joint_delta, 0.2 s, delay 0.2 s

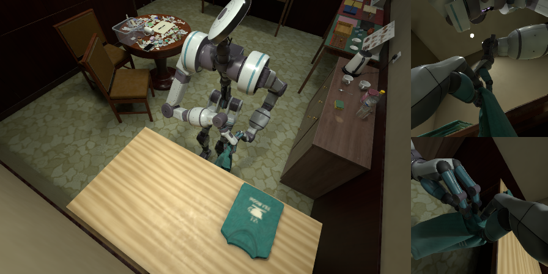R joints 38 17 -81 130 8 -76 -4, 272 213 823, 32 0 -95, 4 100 1, 0, tips 9 49 151, 28 65 153, 8 75 156. L joints -37 14 -2 105 2 78 6, 205 219 835, 97 -26 0, 1 1 -100, 0, tips 12 -50 152, 31 -59 153, 8 -68 157. Torso joints 518. Base. Camera 985 370 2012, -51 -24 -83, -49 87 5

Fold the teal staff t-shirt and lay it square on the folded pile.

R499500500500499500500499t517535484i501479490m499481491 L498499500500500502499500t514460481i498519489m499517491 B500500500
